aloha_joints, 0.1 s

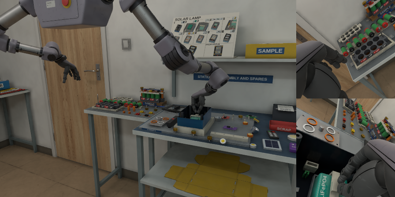R joints 12 32 64 73 -79 -92, 416 -421 90, 0 6 -100, 32 94 5, 0, tips 15 40 124, 21 52 124, 5 43 72, -11 40 64, -27 38 58. L joints -53 51 136 0 -46 51, 274 360 248, 0 0 -100, -100 0 0, 96, tips 15 12 123, 26 -105 124, 5 -106 125, -16 -106 122, -40 -102 103. Torso joints 639. Base. Camera -745 -742 451, 86 46 -23, 47 -88 -3
[-0.918, 0.899, 2.369, 0.007, -0.802, 0.894, 1.00, 0.015, 0.012, 0.123, 0.026, -0.105, 0.124, 0.005, -0.106, 0.125, -0.016, -0.106, 0.122, -0.040, -0.102, 0.103, 0.201, 0.558, 1.119, 1.267, -1.386, -1.607, 0.00, 0.015, 0.040, 0.124, 0.021, 0.052, 0.124, 0.005, 0.043, 0.072, -0.011, 0.040, 0.064, -0.027, 0.038, 0.058, 0.639, 0.000, 0.000, 0.000]

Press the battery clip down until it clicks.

[-0.918, 0.899, 2.369, 0.007, -0.802, 0.894, 1.00, 0.015, 0.012, 0.123, 0.026, -0.105, 0.124, 0.005, -0.106, 0.125, -0.016, -0.106, 0.122, -0.040, -0.102, 0.103, 0.202, 0.558, 1.118, 1.267, -1.386, -1.607, 0.00, 0.015, 0.037, 0.124, 0.021, 0.055, 0.126, 0.005, 0.043, 0.074, -0.011, 0.040, 0.066, -0.027, 0.038, 0.060, 0.639, 0.000, 0.000, 0.000]
